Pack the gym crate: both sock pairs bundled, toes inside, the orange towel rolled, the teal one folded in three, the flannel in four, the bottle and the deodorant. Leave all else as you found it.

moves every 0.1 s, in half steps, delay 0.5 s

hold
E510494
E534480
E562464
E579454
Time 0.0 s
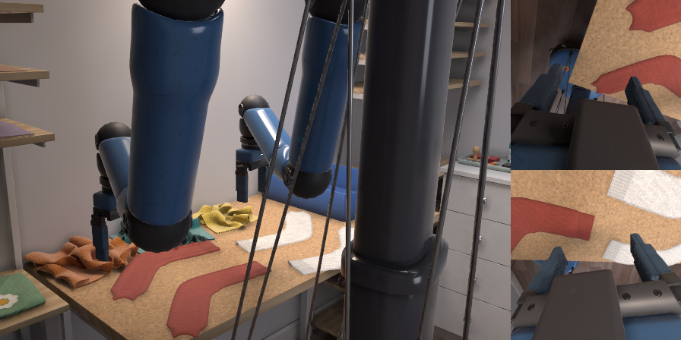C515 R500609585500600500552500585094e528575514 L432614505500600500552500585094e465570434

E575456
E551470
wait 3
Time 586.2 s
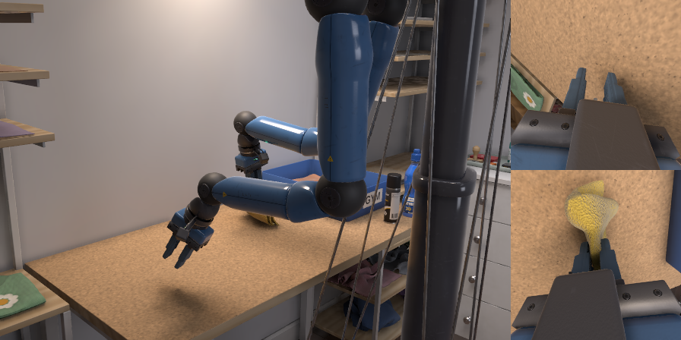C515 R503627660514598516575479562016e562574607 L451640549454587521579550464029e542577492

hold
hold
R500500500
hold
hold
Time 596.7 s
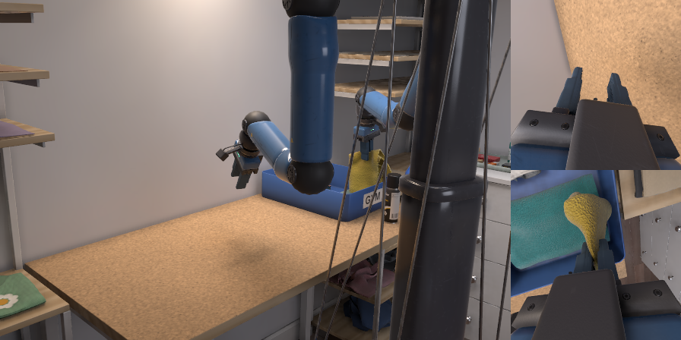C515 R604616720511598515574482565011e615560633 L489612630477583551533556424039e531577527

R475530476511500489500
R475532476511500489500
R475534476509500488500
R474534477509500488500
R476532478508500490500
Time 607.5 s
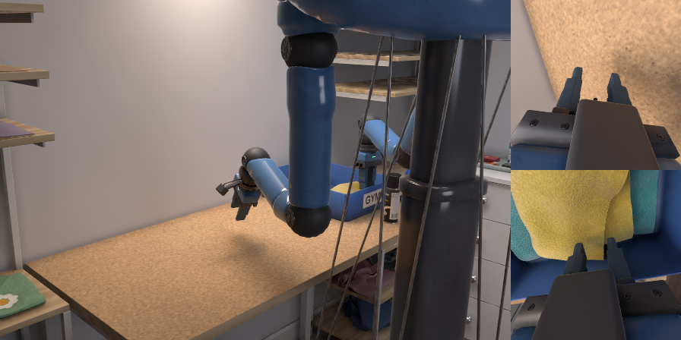C515 R603639702502600493578503563032e617588628 L489637630477583551533556424039e531602527

hold
hold
R500502500
hold
R500504500
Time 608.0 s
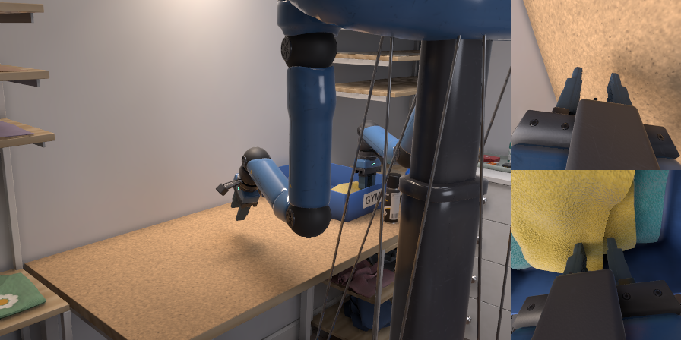C515 R603645703502600492577504564032e617588629 L489637630477583551533556424039e531602527

R500504500
R501504498
R501504498
R500504500
R500504500
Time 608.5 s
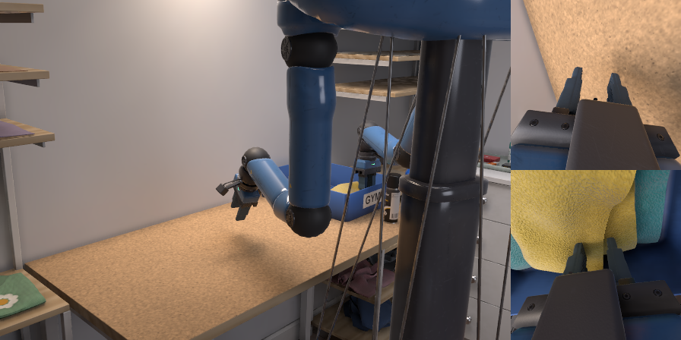C515 R603645703502600492577504564032e617588629 L489637630477583551533556424039e531602527

R500504500
R501506498
R500506500
R500506500
R500506500
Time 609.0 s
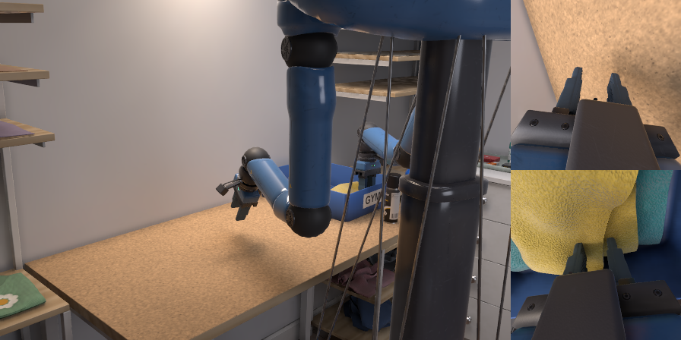C515 R603646703502600492577504564032e617588629 L489637630477583551533556424039e531602527

R501506498
R501506498
R501508498
R500500500
hold
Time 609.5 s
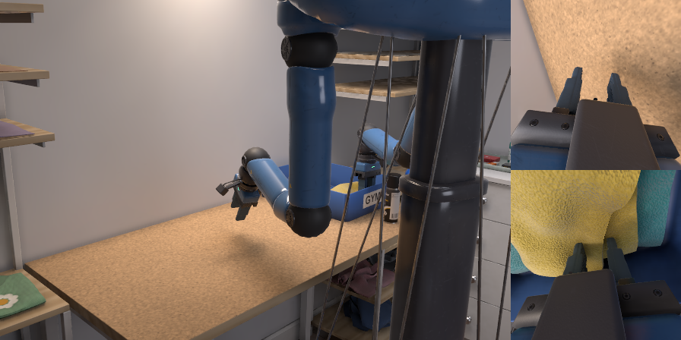C515 R603648703502600492577504564032e617588629 L489637630477583551533556424039e531602527

hold
hold
hold
hold
R501500498503500499497
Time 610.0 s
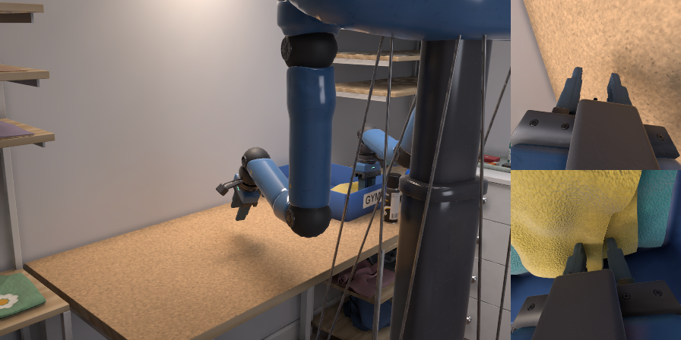C515 R603648703502600492577504564032e617588629 L489637630477583551533556424039e531602527

R499500497503500497496
R497502497504502495500
R497502497504500495506
R497500497503500497506
R497502497500500500506
R497502497498500499506
R497502497497500501506
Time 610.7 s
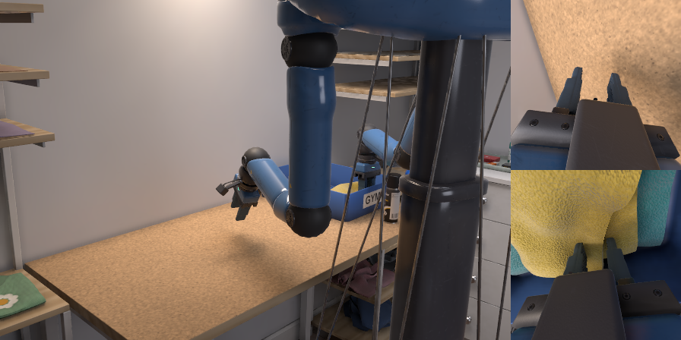C515 R603648702503600494577502563029e617588628 L489637630477583551533556424039e531602527

R497502497499500502506
R495502496499500502506
R495502496497500503506
R495502496497500503506
R497502497497500501506
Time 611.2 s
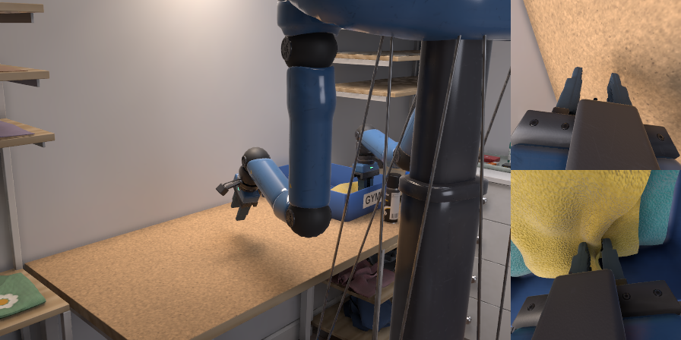C515 R602648702505600495577500563020e616589627 L489637630477583551533556424039e531602527

R497502497499500502506
R499502497499500502506
R501502498499500502506
R500502500500500500506
R500502500500500500506
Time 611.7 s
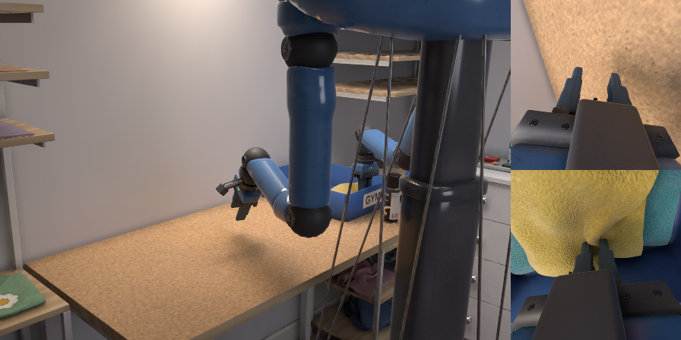C515 R601648701502600493577503563010e616589627 L489637630477583551533556424039e531602527

R500500500500500500506
hold
R500496500498500499506
R499490502497500501500
R500486506497500503500
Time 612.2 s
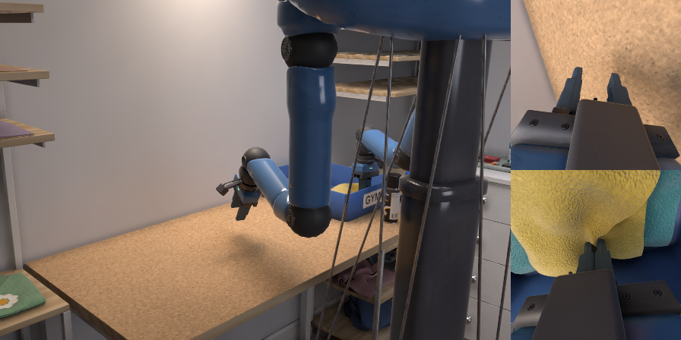C515 R600648701501600493577503563005e616589627 L489637630477583551533556424039e531602527

R501482509497500503500
R503486510497500503500
R502492511496498505500
R504496512496496505500
R505498515496496505500
R507498515496496505500
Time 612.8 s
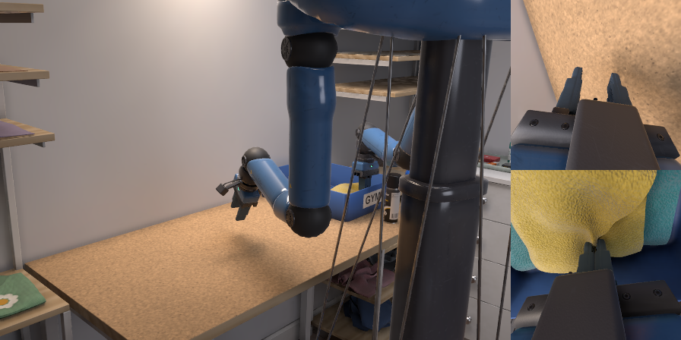C515 R600646701500600491577505563005e616588628 L489637630477583551533556424039e531602527

R506498517496496505500
R508498518496496505500
R510498519496496505500
R509498516497496503500
R506498513499496504500
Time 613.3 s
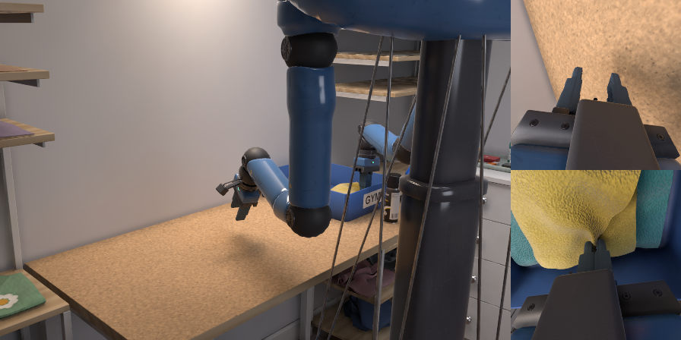C515 R601644704497599487575511565005e617585633 L489637630477583551533556424039e531602527

R504500506499498502500
R502500501
hold
hold
hold
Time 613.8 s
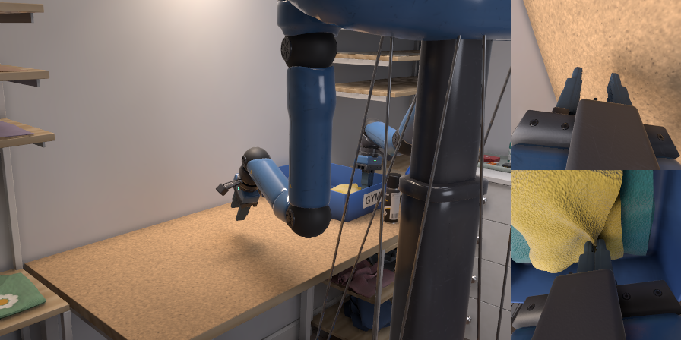C515 R604644709493598483572516567005e618580640 L489637630477583551533556424039e531602527

R501500498500502500500
R501502496
R503506493499502502500
R503506493499504502500
R502504494500504500500
R502502494
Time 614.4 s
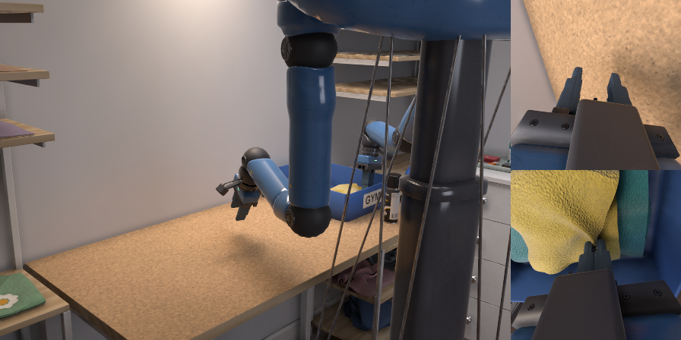C515 R604644710493598483572517568005e618579641 L489637630477583551533556424039e531602527

R501502496500502500500
hold
hold
hold
R502500501500500500510
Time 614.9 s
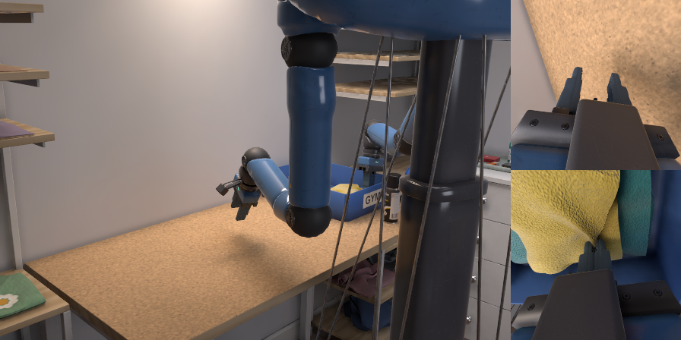C515 R605645709492598483574517565005e619580640 L489637630477583551533556424039e531602527

R504500501
R505498504
R507498505500500500520
R507500505
R507500505500500500514
R504498506
R503498503
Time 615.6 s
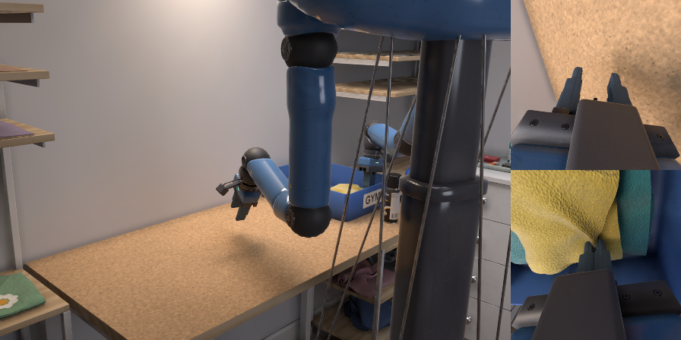C515 R605645708492598483574517565005e619581639 L489637630477583551533556424039e531602527

hold
hold
hold
hold
R501492503504500500500
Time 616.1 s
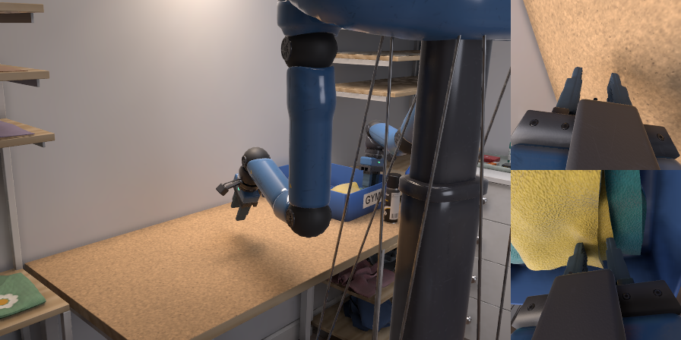C515 R607645710492598483574517565030e620579641 L489637630477583551533556424039e531602527

R503484503509500499504
R505476504513502501500
R503470503517502500509
R500464504519504501500
R497462501516504502504
R494462500516506504500
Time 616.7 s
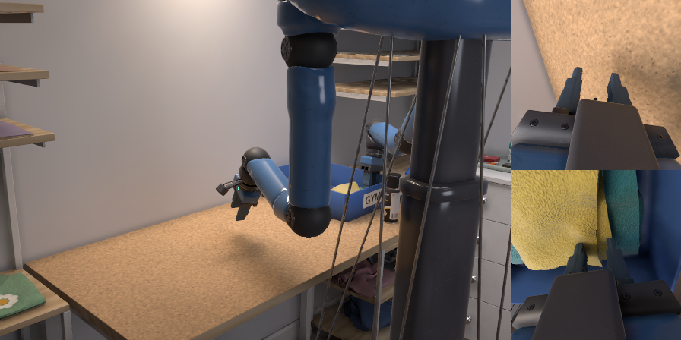C515 R607644710492599486574516565030e620580640 L489637630477583551533556424039e531602527

R490462498516506504505
R489460496516506504500
R489460494516506504500
R489468494514504503500
R491478495509502504500
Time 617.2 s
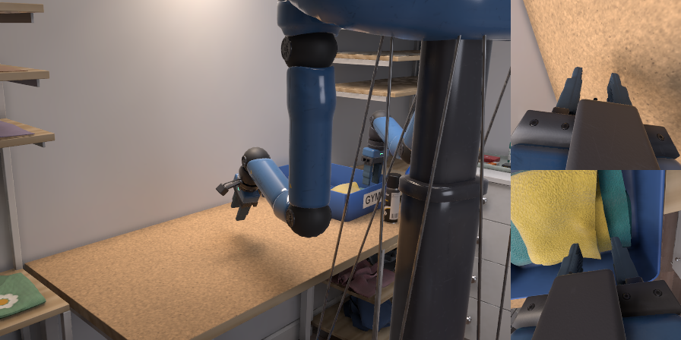C515 R607635711491600501576506565043e621586632 L489637630477583551533556424039e531602527

R496488499
R500496500
hold
R500500500
R498496499500502500503
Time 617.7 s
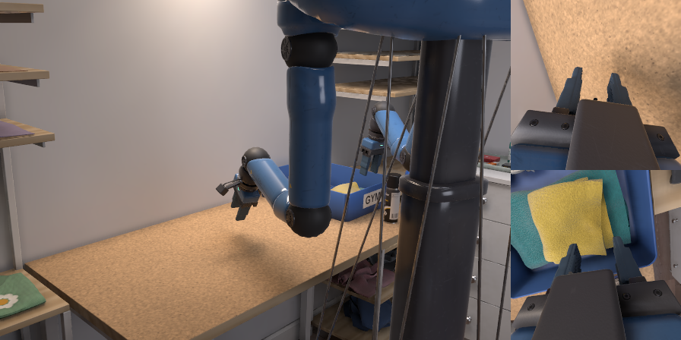C515 R604625710488598516579500561048e621590625 L489637630477583551533556424039e531602527

R497484497504506501500
R494468493509510504506
R492450486514514508500
R493440480515518510510
R498438478517522511500
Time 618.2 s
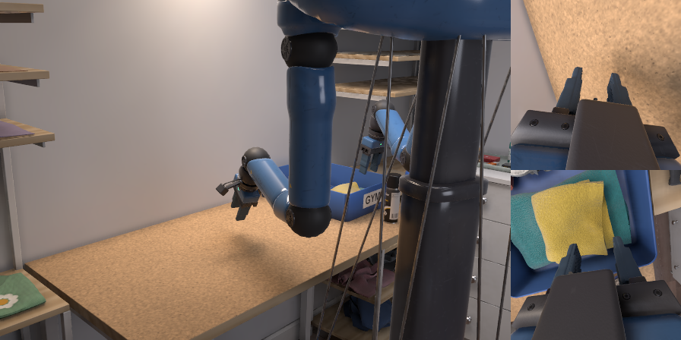C515 R604624710487598517579500561048e621591624 L489637630477583551533556424039e531602527

R505440476517522511503
R514440473516524508500
R523442468515524506503
R535444460515526506500
R544448451515526506504
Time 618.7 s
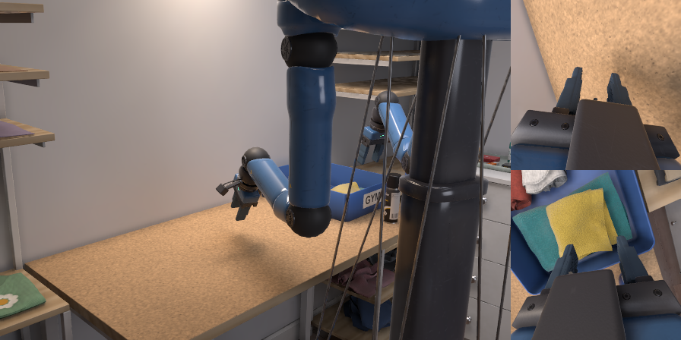C515 R602613707484594529587499550058e621593620 L489637630477583551533556424039e531602527

R550460446513526505500
R552472447514526503500
R554486452508522501500
R559496456504518501503
R568502462502518501500
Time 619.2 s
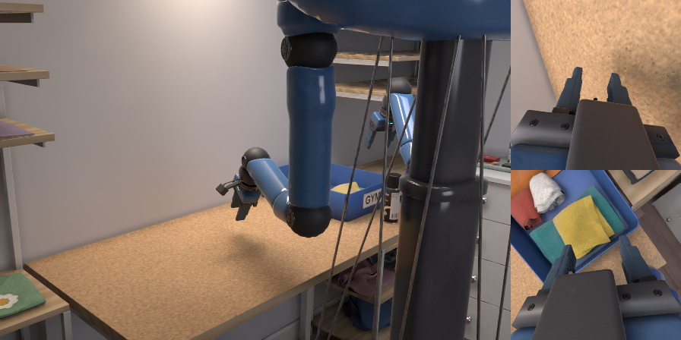C515 R609597697487587547596499528068e622597610 L489637630477583551533556424039e531602527

R570504467501518498500
R559502473501514498500
R544502480500510500500
R523500490500506500500
R507500498
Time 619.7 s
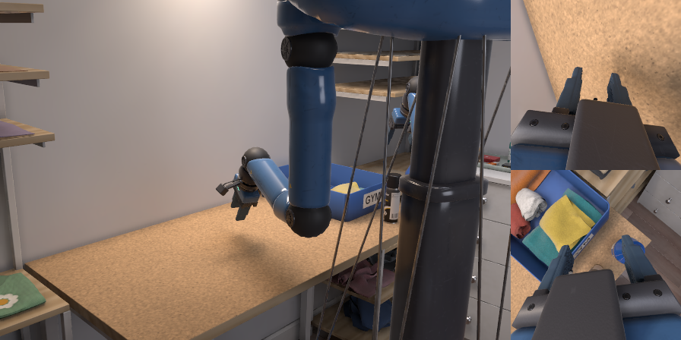C515 R624591684496582557600500507071e626601597 L489637630477583551533556424039e531602527

hold
hold
R502508501
R503518503500500500496
R506528507
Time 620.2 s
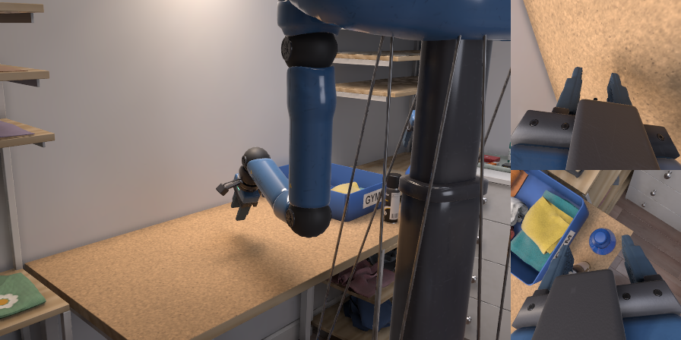C515 R636592678501582557600500497071e627601590 L489637630477583551533556424039e531602527

R509534510
R509536510502500501496
R508536514
R504534519
R500532522
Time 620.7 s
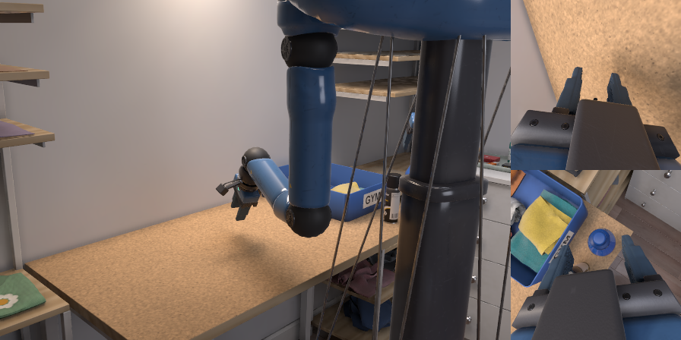C515 R637595679502582557600500497071e627602589 L489637630477583551533556424039e531602527

R499526521
R498518516
R499508508
hold
hold
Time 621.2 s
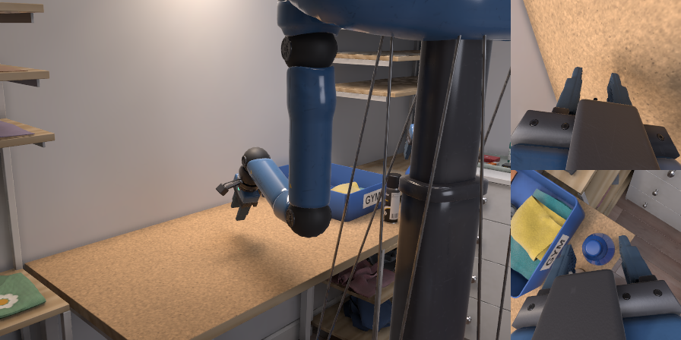C515 R638604683501582558600500497064e626602585 L489637630477583551533556424039e531602527

hold
hold
R500500500500500500492
hold
R500498500
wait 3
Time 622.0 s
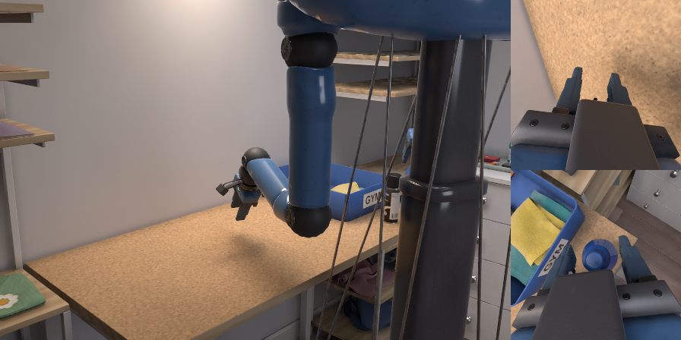C515 R638608686501582558600500497064e626602585 L489637630477583551533556424039e531602527

R500500500500500500491
R500498500
R500498500501500498491
R500498500
R500498500498500499491
hold
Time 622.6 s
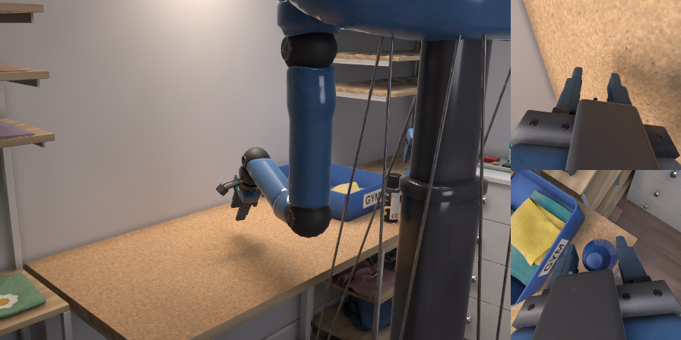C515 R638608686501582558600500497049e626602585 L489637630477583551533556424039e531602527

R500496500
hold
hold
hold
hold
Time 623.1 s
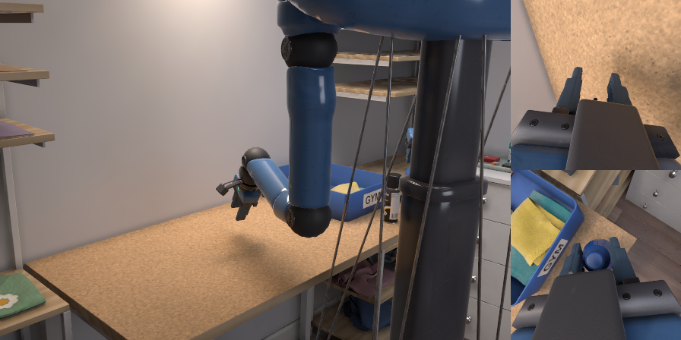C515 R638607686502582557600500497039e627602586 L489637630477583551533556424039e531602527

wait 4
R499480497
R499464497
R499448497502500501500
R498438499
R497426501
R493424506502500501500
R486426514
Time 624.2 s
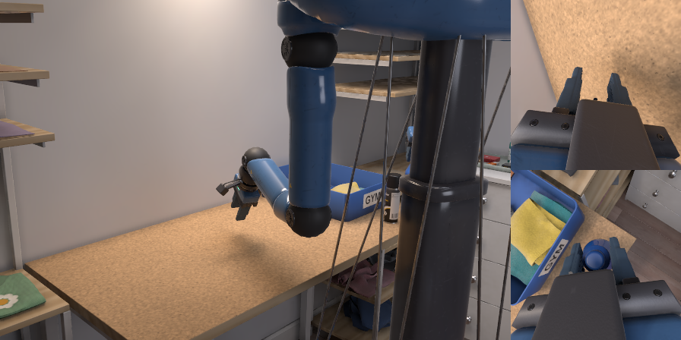C515 R638605686502582557600499497039e627602587 L489637630477583551533556424039e531602527

R480430520503500499500
R475446527504500500500
R471466532
R466480534
R460486538
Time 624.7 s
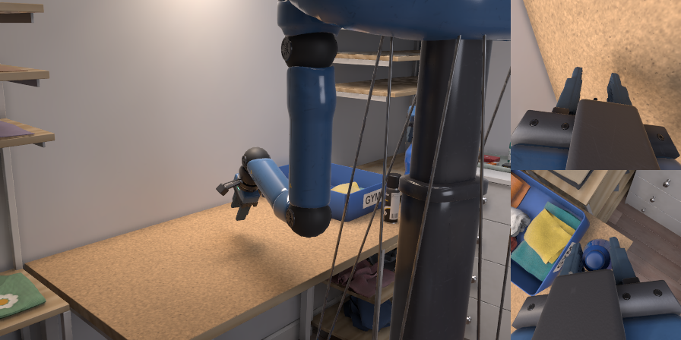C515 R637588687501582558600500497039e628600599 L489637630477583551533556424039e531602527

R456488543
R452492548500500500500
R449494549
R449494551
R451494550
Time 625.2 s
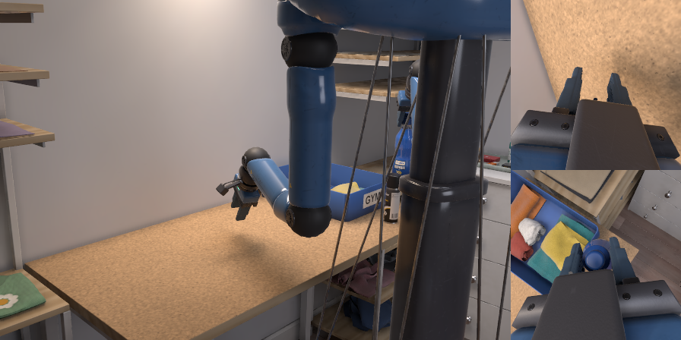C515 R629577696502581559600500497039e627596614 L489637630477583551533556424039e531602527

R454494547
R453496544
R453496546500500500500
R450496547
R453498546
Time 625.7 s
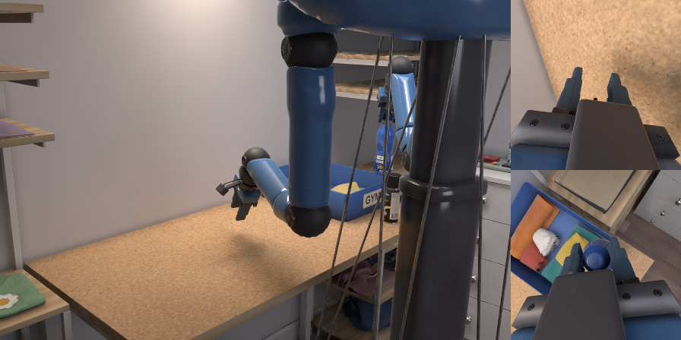C515 R616577710502581559600500497039e621591624 L489637630477583551533556424039e531602527

R453498546
R453498544
R456498543497500501500
R456498543
R458500542
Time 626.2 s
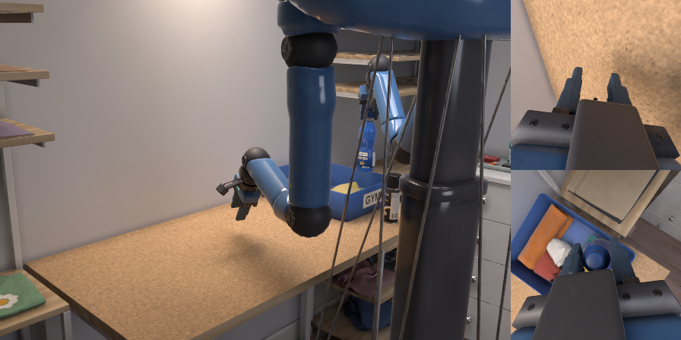C515 R602577724502581559600500497039e615585632 L489637630477583551533556424039e531602527

R460506538
R463518535
R466530532
R475532527
R483524517
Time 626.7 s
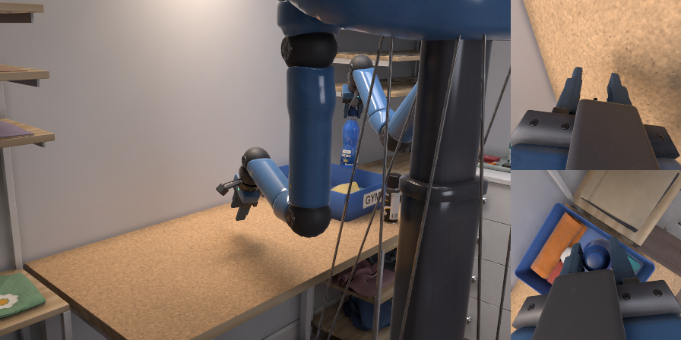C515 R590578737502582558600500497039e608578640 L489637630477583551533556424039e531602527

R493512506
hold
hold
hold
R501496498
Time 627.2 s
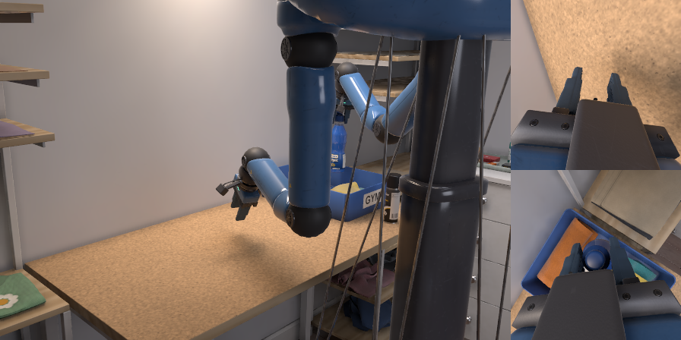C515 R581585746502582558600500497039e604573644 L489637630477583551533555424039e531602527

hold
R500502500
R500514500
R500530500
R499544502
R499544504
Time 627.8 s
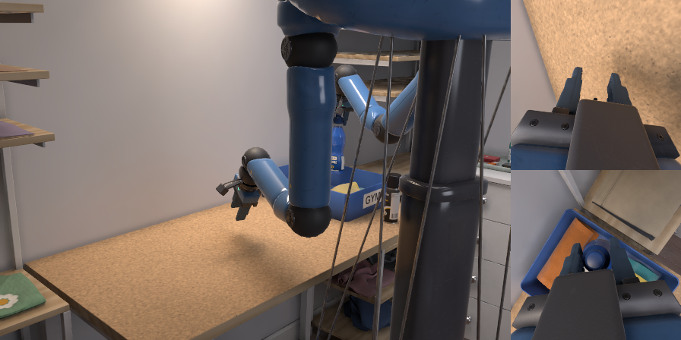C515 R580587746502582558600500497039e603572644 L489637630477583551533556424039e531602527

R499534502
R500518500498498499500
R501506498
hold
hold
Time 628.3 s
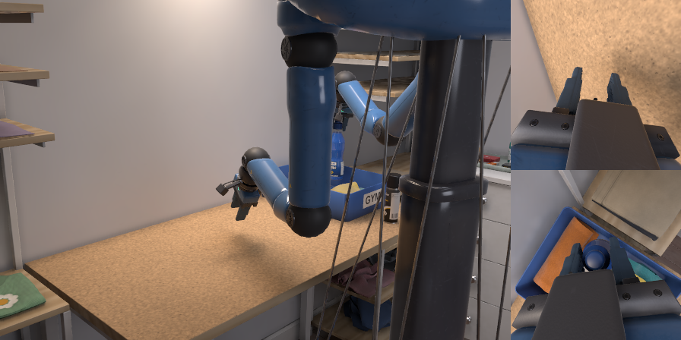C515 R580594747502582558600500497039e604574643 L489637630477583551533556424039e531602527

hold
hold
R501494498
R501492496
hold
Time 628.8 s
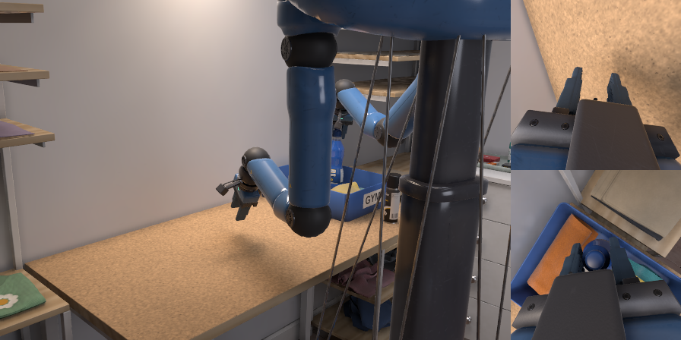C515 R580600748501582557600500498039e604575642 L489637630477583551533556424039e531602527

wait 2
R499498497
R499500497
R501502498
R501504498
R501506498502502501500
R499506497
